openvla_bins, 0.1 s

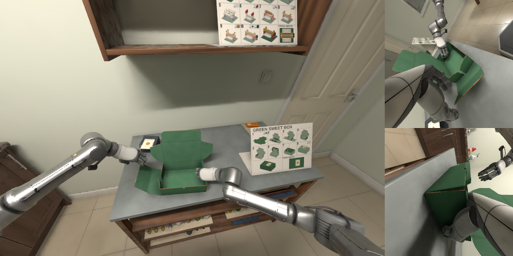R 65 280 787, -8 18 98, -100 -1 -8, 6, tips 17 39 133, 24 60 134, 6 62 134, -11 62 131. L -306 188 681, -11 55 83, -99 -3 -11, 56, tips 12 -13 134, 25 -86 135, 6 -86 135, -12 -86 131. Base. Camera 716, 0 -81 -59

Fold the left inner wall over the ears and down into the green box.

128 128 128 128 128 128 1 128 128 128 128 128 128 128 128 128 128 128 128 120 133 131 128 127 130 141 128 127 128 128 129 128 128 129 128 128 129 128 128 128 128
